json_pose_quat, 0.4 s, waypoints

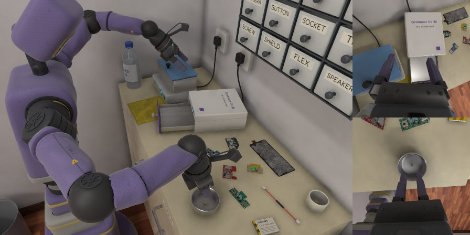R 389 -330 884, 25 1 -97, 2 -100 0, 20. L 526 131 1010, 64 -31 -71, -44 -90 0, 68. Camera 171 -674 1459, 29 72 -63, 93 -37 0
{"right": {"position": [0.389, -0.330, 0.884], "rotation": [0.001, -0.992, -0.011, -0.125], "gripper": 0.020}, "left": {"position": [0.526, 0.131, 1.010], "rotation": [0.084, 0.901, -0.207, 0.373], "gripper": 0.068}}

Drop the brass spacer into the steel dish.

{"right": {"position": [0.382, -0.330, 0.916], "rotation": [0.004, -0.993, -0.009, -0.120], "gripper": 0.068}, "left": {"position": [0.526, 0.132, 1.009], "rotation": [0.086, 0.901, -0.206, 0.372]}}
